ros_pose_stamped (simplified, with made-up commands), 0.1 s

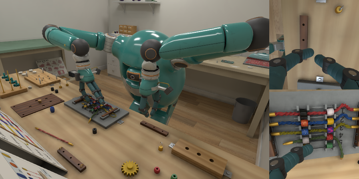R 422 -54 60, 0 13 -99, 1 99 13, 86, tips 0 -10 144, 12 82 143, -12 103 128. L 381 243 93, -7 0 -100, 100 0 -7, 48, tips 0 9 145, 12 -9 146, -12 -103 128. Base. Camera 851 517 434, -73 -54 -42, -60 80 4
right_pose: {position: {x: 0.4222, y: -0.0536, z: 0.0600}, orientation: {x: 0.003, y: 0.998, z: 0.067, w: 0.000}}
right_gripper: {position: 0.0860}
right_thumb: {thumb_x: 0.0000, thumb_y: -0.0103, thumb_z: 0.1442}
right_index: {index_x: 0.0115, index_y: 0.0820, index_z: 0.1429}
right_middle: {middle_x: -0.0115, middle_y: 0.1035, middle_z: 0.1284}
left_pose: {position: {x: 0.3812, y: 0.2432, z: 0.0933}, orientation: {x: -0.708, y: -0.706, z: 0.025, w: 0.023}}
left_gripper: {position: 0.0481}
left_thumb: {thumb_x: 0.0000, thumb_y: 0.0092, thumb_z: 0.1452}
left_index: {index_x: 0.0115, index_y: -0.0085, index_z: 0.1463}
left_middle: {middle_x: -0.0115, middle_y: -0.1034, middle_z: 0.1280}
base: {forward: 0.0000, left: 0.0000, turn_left: 0.000}

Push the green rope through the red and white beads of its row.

right_pose: {position: {x: 0.4188, y: -0.0340, z: 0.0526}, orientation: {x: 0.003, y: 0.997, z: 0.071, w: 0.001}}
right_gripper: {position: 0.0859}
right_thumb: {thumb_x: 0.0000, thumb_y: -0.0102, thumb_z: 0.1442}
right_index: {index_x: 0.0115, index_y: 0.0819, index_z: 0.1428}
right_middle: {middle_x: -0.0115, middle_y: 0.1035, middle_z: 0.1286}
left_pose: {position: {x: 0.3814, y: 0.2429, z: 0.0932}, orientation: {x: -0.708, y: -0.706, z: 0.025, w: 0.023}}
left_gripper: {position: 0.0484}
left_thumb: {thumb_x: 0.0000, thumb_y: 0.0091, thumb_z: 0.1452}
left_index: {index_x: 0.0115, index_y: -0.0084, index_z: 0.1463}
left_middle: {middle_x: -0.0115, middle_y: -0.1035, middle_z: 0.1279}
